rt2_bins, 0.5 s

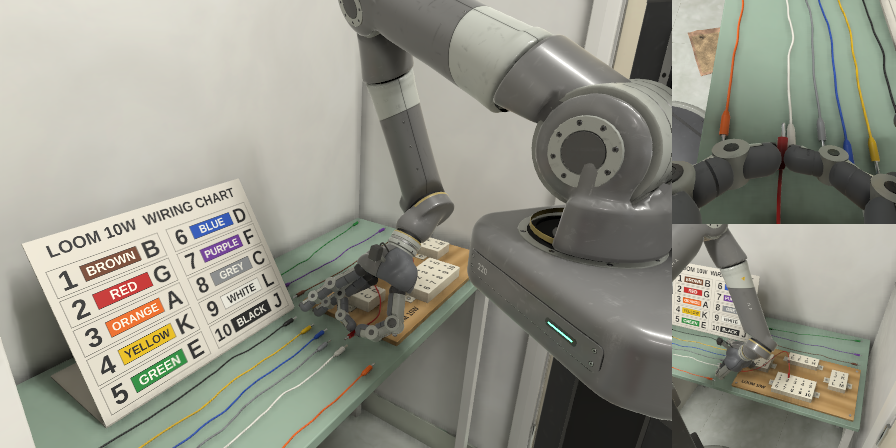R 221 -316 43, 62 29 -73, 53 -84 12, 2, tips 0 -15 158, 30 99 175, 0 10 160, -30 103 172. Base. Camera 464 377 562, -27 -88 -38, -96 29 1

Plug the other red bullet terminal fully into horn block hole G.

0 126 125 133 126 134 131 254 128 128 128 128 125 129 128 127 128 128 124 130 128 128 128
